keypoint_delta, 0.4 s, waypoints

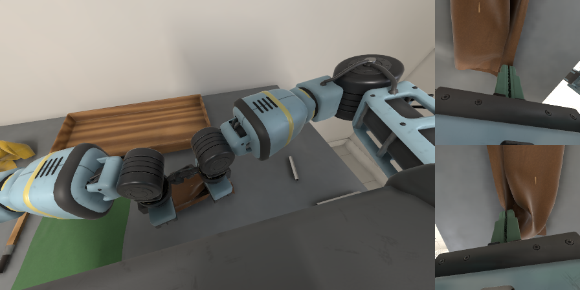R -14 465 193, -2 100 1, -47 -2 88, 2. L -131 464 137, 0 100 -1, 39 -1 -92, 2. Base. Head -14 52. Camera 499, 0 78 62, 100 0 0

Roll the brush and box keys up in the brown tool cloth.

R499477503504499492503500501 L499476505501500496500500506 B500500500
